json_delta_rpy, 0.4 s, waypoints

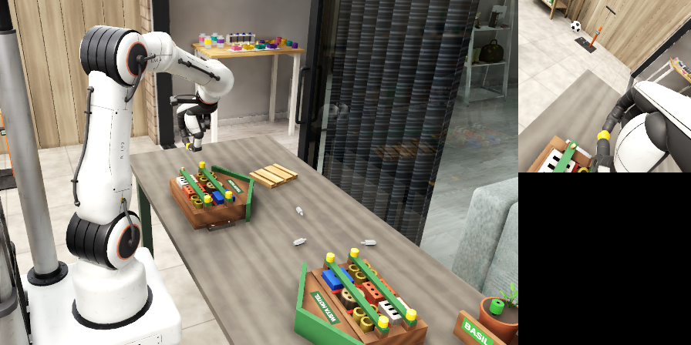R 396 440 139, 0 1 -100, -5 100 1, 3, tips 25 49 154, 26 82 156, 9 64 89, -14 60 79, -31 59 72. Base. Camera -35 -834 720, 42 79 -44, 89 -45 4

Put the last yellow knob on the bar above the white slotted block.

{"arm": {"position": {"x": -26.2, "y": -14.7, "z": -37.5}, "rotation": {"roll": -0.1, "pitch": -0.1, "yaw": -2.5}, "grip": 0.00, "thumb": {"thumb_x": 1.2, "thumb_y": 10.1, "thumb_z": -4.1}, "index": {"index_x": 1.9, "index_y": -10.2, "index_z": -5.1}, "middle": {"middle_x": 0.0, "middle_y": -0.7, "middle_z": -0.2}, "ring": {"ring_x": -0.2, "ring_y": 0.1, "ring_z": 0.0}, "little": {"little_x": 0.7, "little_y": -0.2, "little_z": 0.5}}, "base": {"forward": 0.0, "left": 0.1, "turn_left": 0.0}}
